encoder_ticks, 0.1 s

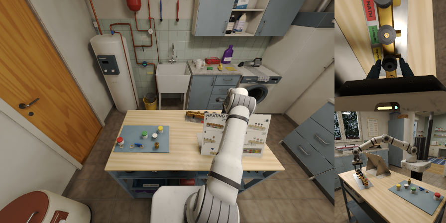R joints 27 62 55 0 63 -104, 699 -330 85, 1 0 -100, 97 -23 1, 48. Torso joints 575. Base. Head 0 42. Camera 8 150 753, 74 0 -67, 0 -100 0
2360,2751,2673,2051,2766,864,48,575,0,0,2048,2048,2527

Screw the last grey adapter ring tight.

2360,2749,2676,2051,2764,855,48,575,0,0,2048,2048,2527
